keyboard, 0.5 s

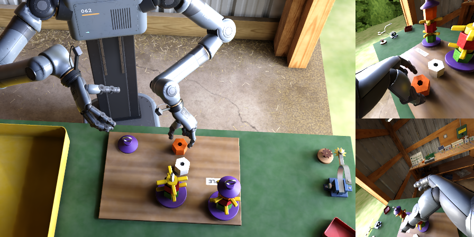R -152 1257 771, 89 45 -5, -9 7 -99, 96, tips 17 -13 122, 29 106 123, 6 107 125, -18 107 121. L 69 1681 889, -18 93 -32, -94 -6 34, 41, tips 17 -6 124, 27 -83 125, 6 -44 74, -13 -40 66. Camera 1750, 3 86 51, 100 -3 0

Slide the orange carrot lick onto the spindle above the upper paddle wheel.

L> a2 f15 s5 x7 thumb 0 -6 0 index -1 4 0
